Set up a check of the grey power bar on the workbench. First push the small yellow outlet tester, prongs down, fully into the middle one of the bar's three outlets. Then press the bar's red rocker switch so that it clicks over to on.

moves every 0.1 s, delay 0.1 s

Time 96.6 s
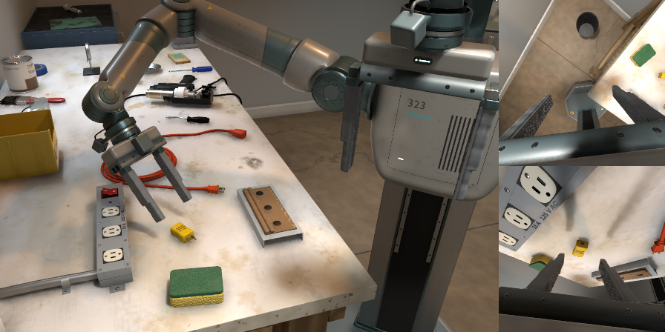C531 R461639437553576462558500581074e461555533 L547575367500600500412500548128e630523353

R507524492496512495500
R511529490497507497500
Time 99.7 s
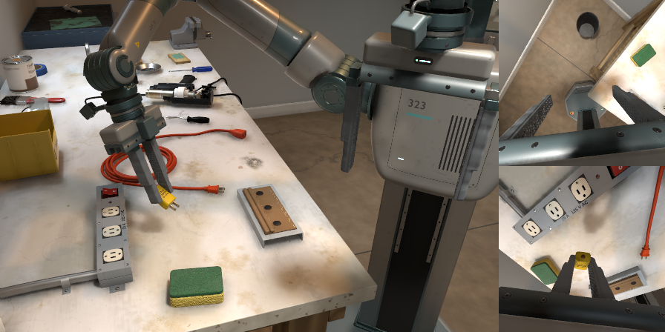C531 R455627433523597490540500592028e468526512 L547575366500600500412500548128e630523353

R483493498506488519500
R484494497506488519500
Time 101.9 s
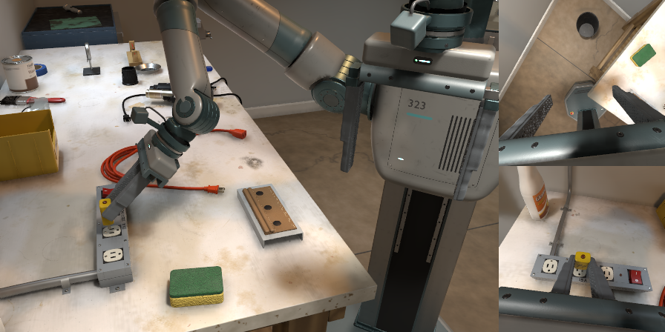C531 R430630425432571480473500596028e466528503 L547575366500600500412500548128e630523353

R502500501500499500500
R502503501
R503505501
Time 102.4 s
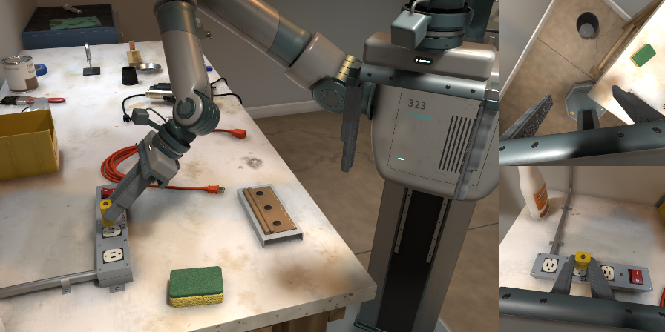C531 R430632425432571480472500596028e465529503 L547575366500600500412500548128e630523353

R502505500
R502506501
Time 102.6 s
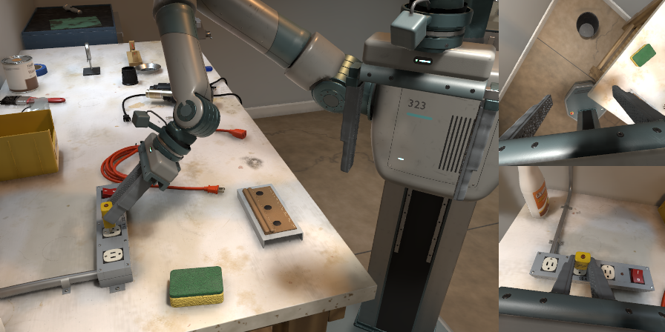C531 R430633425432571480472500596028e464530502 L547575366500600500412500548128e630523353

R502506501
R501506501500499500500
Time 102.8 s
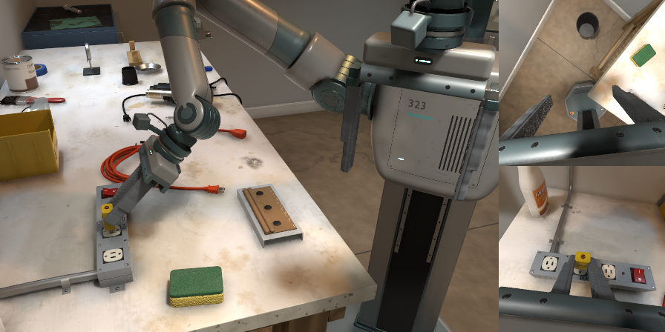C531 R430634425432571480472500596028e464531502 L547575366500600500412500548128e630523353

R501507501
R501509501
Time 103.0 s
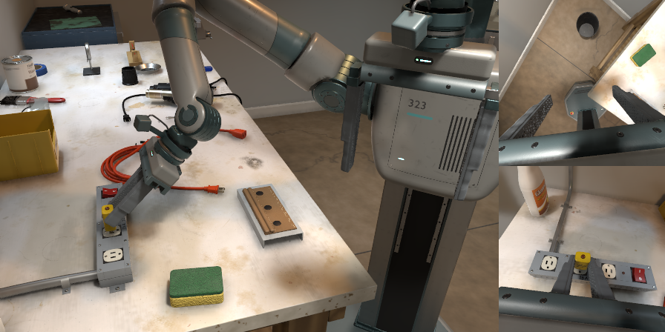C531 R430634425432570480472500596028e463531502 L548575366500600500412500548128e630523353

R501510500
R501510500
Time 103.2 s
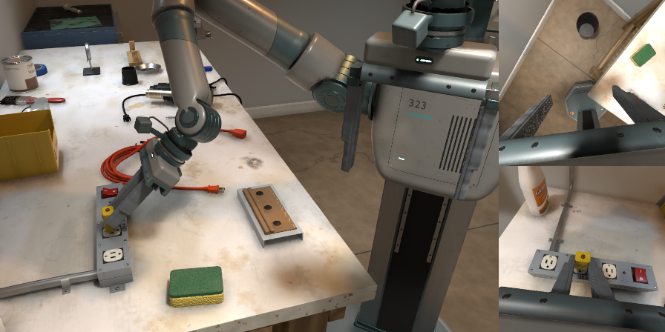C531 R430636425432570479471500596028e463532501 L548575366500600500412500548128e630523353

R501511501
R501513501
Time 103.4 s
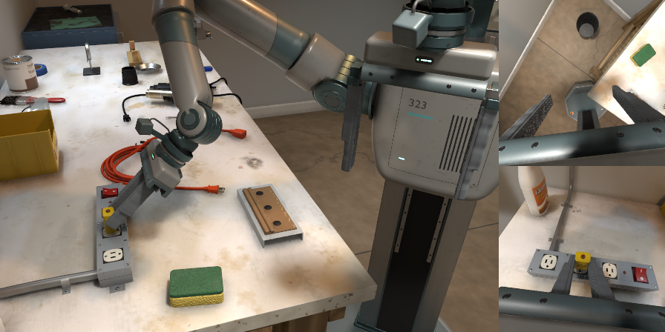C531 R430636425431569479471500596028e462532501 L548575367500600500412500548128e630523353

R501515501
R501516501
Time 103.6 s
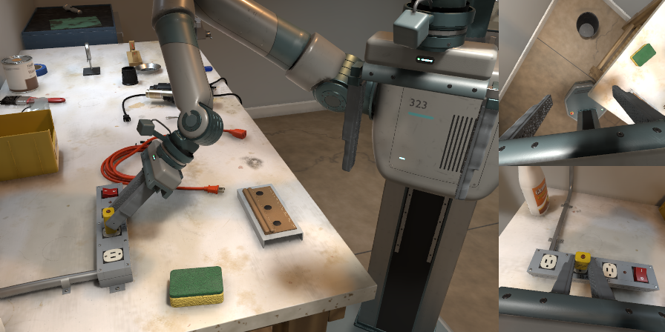C531 R430637425431569479471500596028e462534500 L548575366500600500412500548128e630523353

R501516501
R501519501
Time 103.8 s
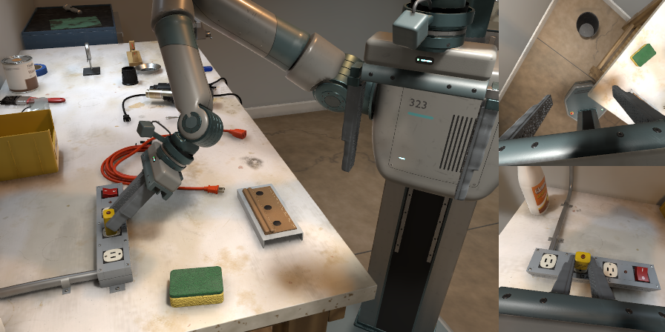C531 R430637425431569479471500596028e461534500 L548575367500600500412500548128e630523353

R500500500500500499500
R500501500501500498500
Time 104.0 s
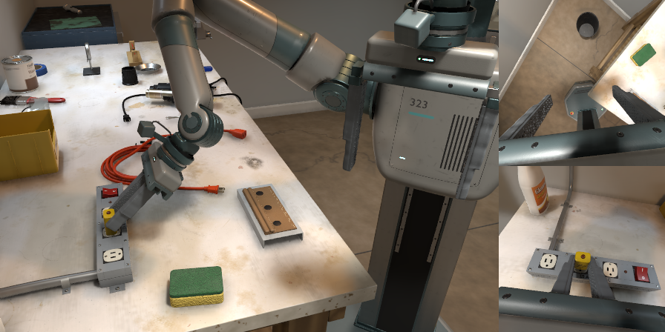C531 R430637425430568479472500596028e461534500 L548575367500600500412500548128e630523353

hold
hold
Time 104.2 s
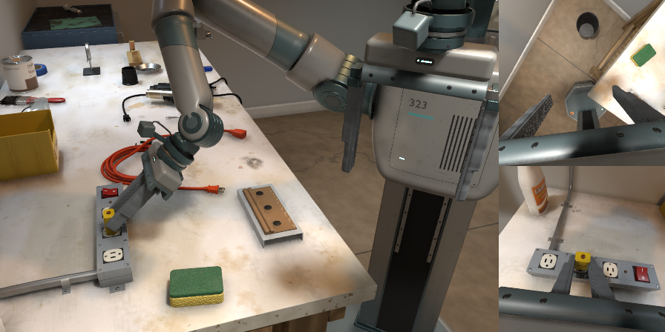C531 R430637425431570480472499596028e462533500 L547575366500600500412500548128e630523353

hold
hold
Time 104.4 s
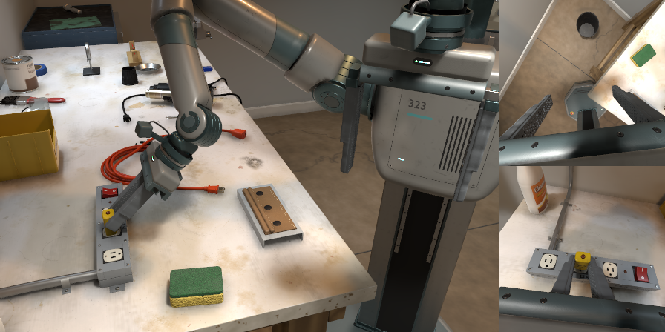C531 R430637425431570480472499596028e462533500 L547575366500600500412500548128e630523353

R501499500500499499500
L501500500
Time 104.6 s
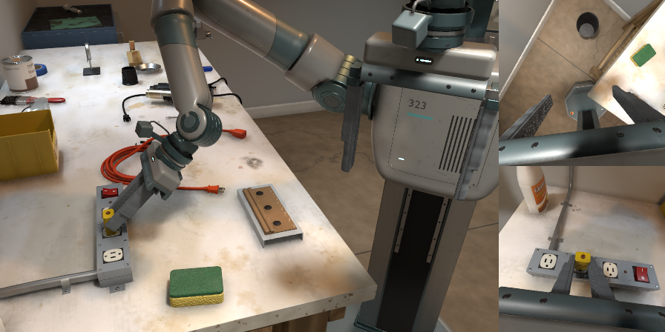C531 R430637425431570480472499596028e462533500 L548575366500600500412500548128e630523353

R501498500500500499500
hold
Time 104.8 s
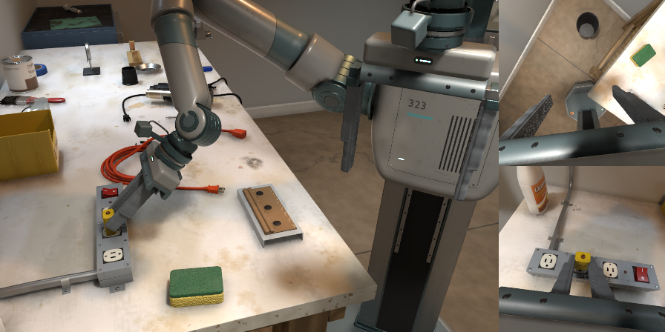C531 R430637425432570480471499596028e462533501 L547575366500600500412500548128e630523353

hold
hold
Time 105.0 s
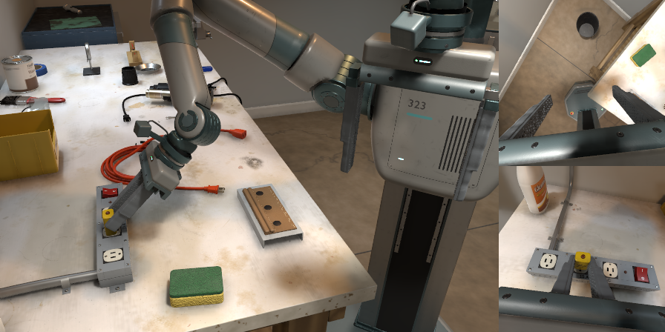C531 R430637425432571480471499596028e462532501 L547575366500600500412500548128e630523353

R502497501499500500500
R502496501
hold
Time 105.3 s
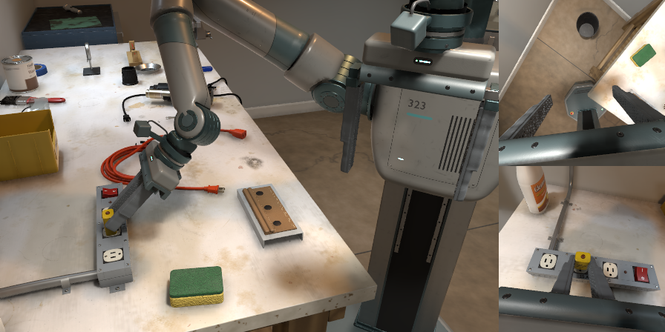C531 R430637425432571480471500596028e462533501 L547575366500600500412500548128e630523353

hold
R502497500500500500530
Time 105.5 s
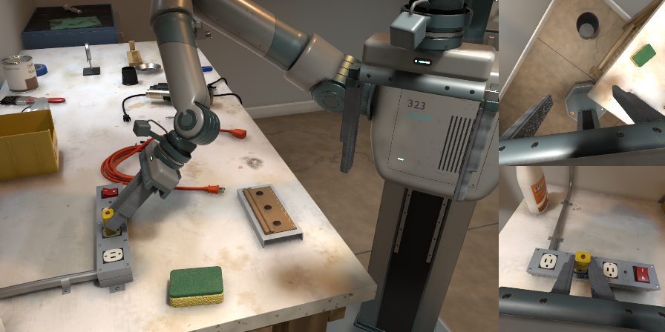C531 R430637425433571480471500596028e462533502 L547575366500600500412500548128e630523353

R502498500
hold
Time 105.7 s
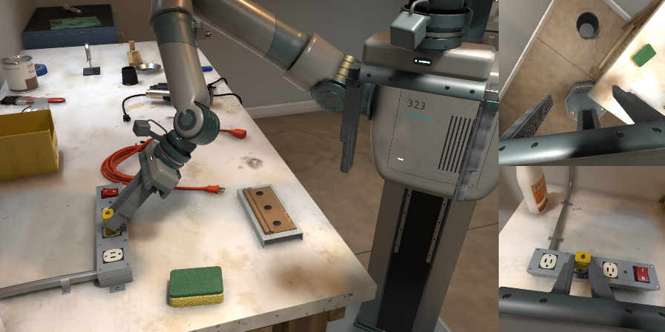C531 R430637425433571480471500596030e462533502 L547575366500600500412500548128e630523353

R502498501
R506489503
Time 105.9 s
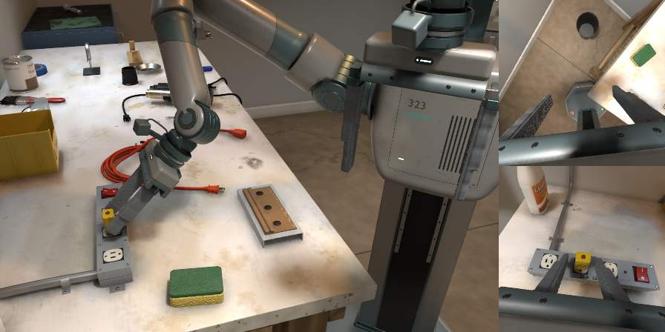C531 R430636425433571480471500596058e463532501 L548575366500600500412500548128e630523353

R511478505
R517463510
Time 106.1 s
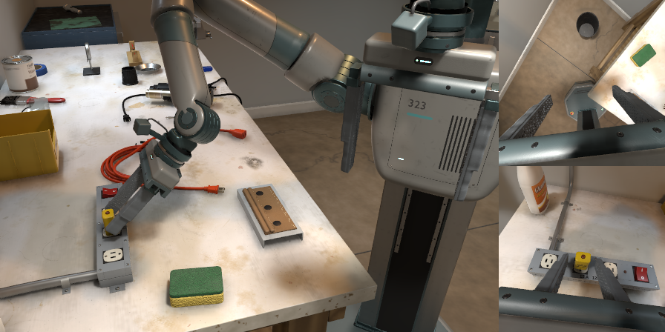C531 R431635425433571480471500596058e464530503 L547575366500600500412500548128e630523353

R517456517
R502462530e522482544
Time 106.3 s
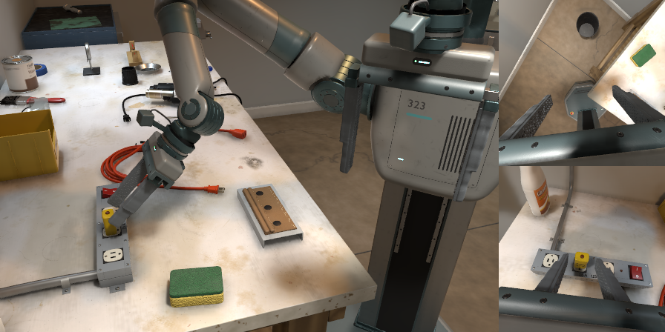C531 R434628427433571480471500596058e468526508 L547575366500600500412500548128e630523353

R484476543e518495556
R469490551e516505560
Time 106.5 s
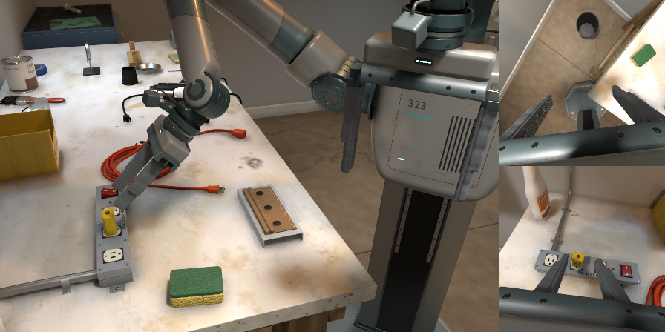C531 R434622432433571479471500596058e472524518 L548575366500600500412500548128e630523353

R463499553e515509555
R464510551e512512545
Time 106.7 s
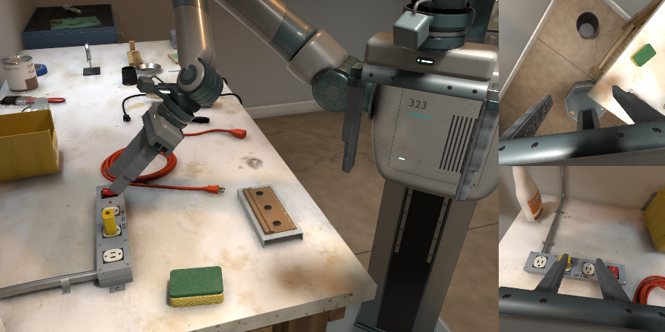C531 R428621441433571479471501596058e475525529 L547575366500600500412500548128e630523353

R467519547e506515534
R476527535e497521522
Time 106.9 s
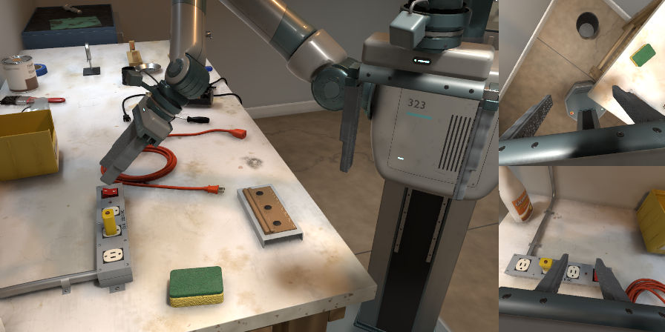C531 R421623450433571479471501596058e477527536 L547575366500600500412500548128e630523353

R484531524e490525513 L502499500
R492528513e487523505
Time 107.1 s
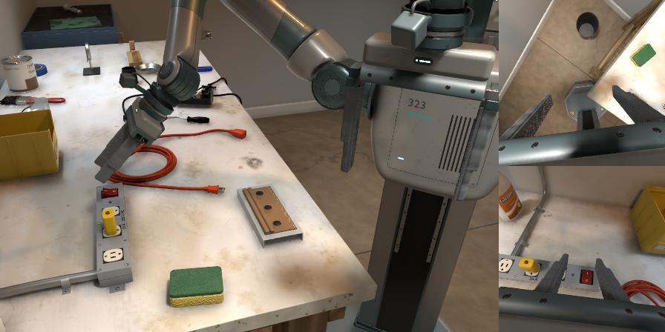C531 R417628456433571479471501596058e476531539 L547575366500600500412500548128e630523353

R497523506
R500513502
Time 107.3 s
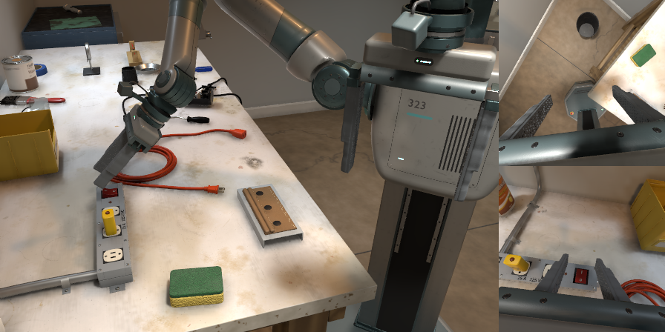C531 R415633458433571479471500596058e474535540 L547575366500600500412500548128e630523353

hold
hold
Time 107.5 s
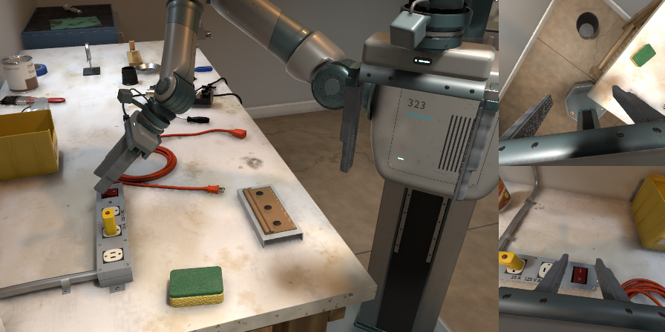C531 R415635458433571480471500596058e473536539 L547575366500600500412500548128e630523353

hold
R501498501
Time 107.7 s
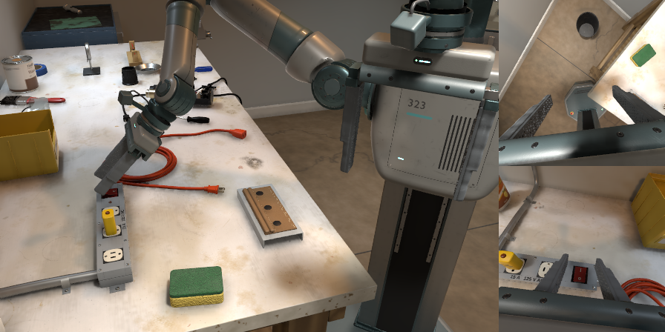C531 R415635458433571480471500596058e473537539 L547575366500600500412500548128e630523353

R501499501500500501460
R501501501500500501460
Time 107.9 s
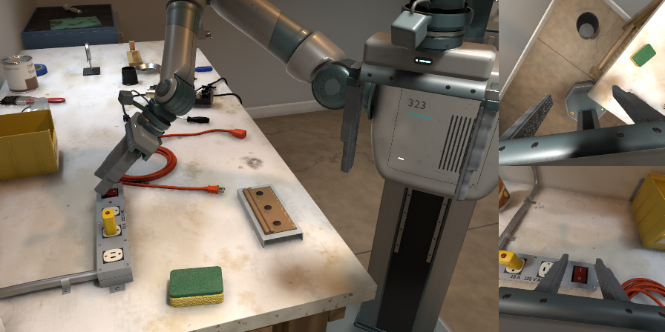C531 R415635458433571480471500596057e473537539 L547575366500600500412500548128e630523353

R501504501500500500460
R500505501500500500482
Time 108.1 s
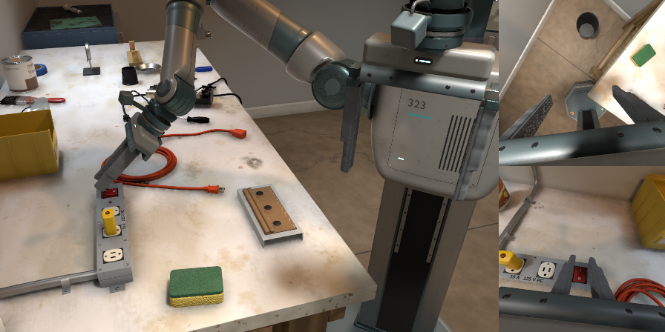C531 R415636458432571480471500596003e472537540 L547575366500600500412500548128e630523353

R501505501
R501505501
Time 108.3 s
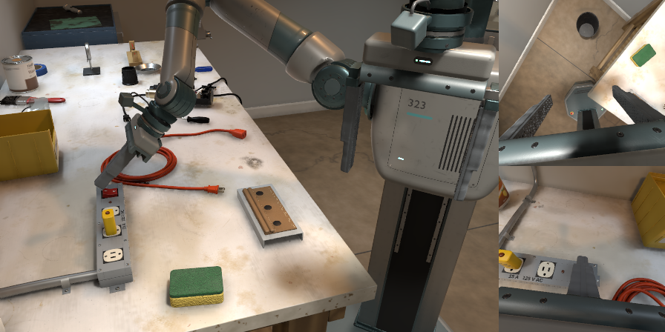C531 R415637458432571480471500596000e472538540 L547575366500600500412500548128e630523353

R502506501
R501506500
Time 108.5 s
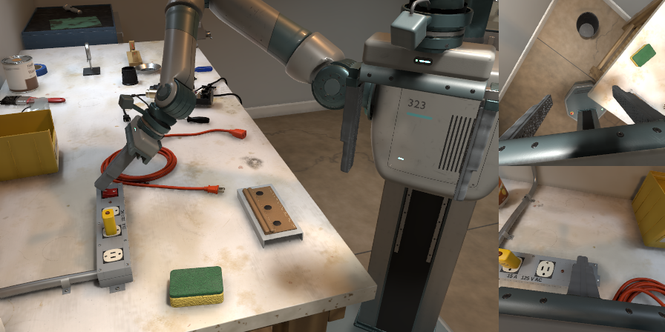C531 R415638459432571480471500596000e471539540 L547575366500600500412500548128e630523353

R502507500
R502509500
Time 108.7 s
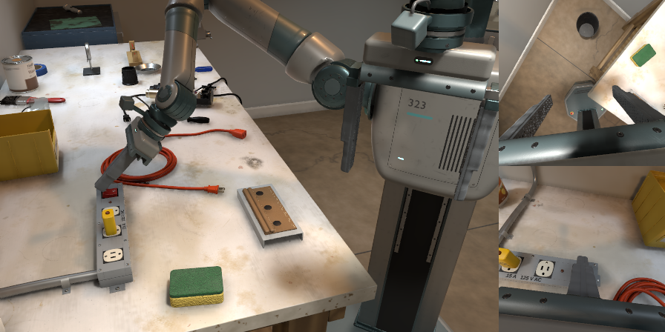C531 R415639458432570480471500596000e470541540 L548575366500600500412500548128e630523353

R502508501
R501509501
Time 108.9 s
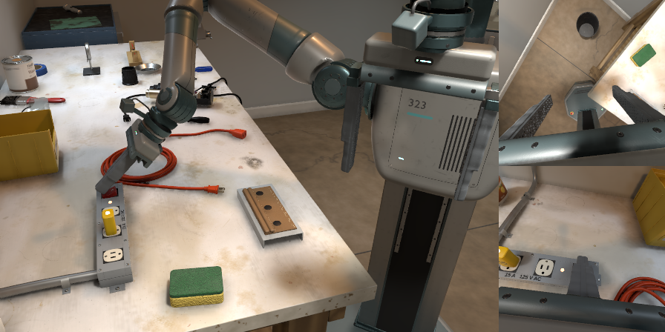C531 R415640458432570480471500596000e470541540 L547575366500600500412500548128e630523353

R501512501
R500500500500500500500
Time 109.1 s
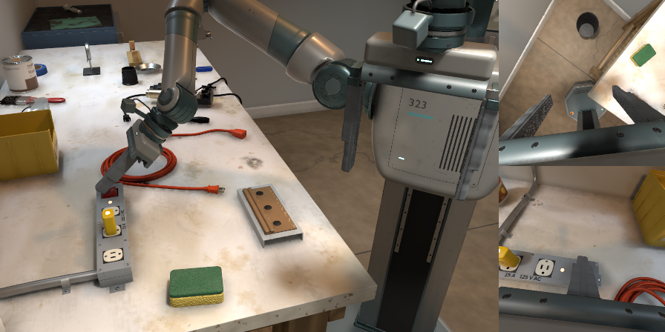C531 R415640458431569480471500596000e470542540 L548575366500600500412500548128e630523353

R500500500500500499500
hold
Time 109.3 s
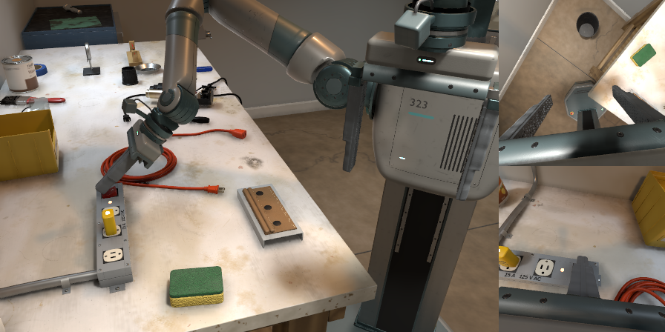C531 R415640458431569479471500596000e470542540 L548575366500600500412500548128e630523353

hold
R501500501
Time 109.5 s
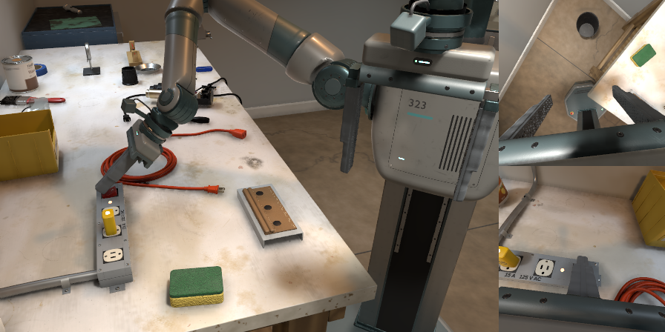C531 R415640458431570479471500596000e470542540 L547575366500600500412500548128e630523353

hold
R501500501500500499500
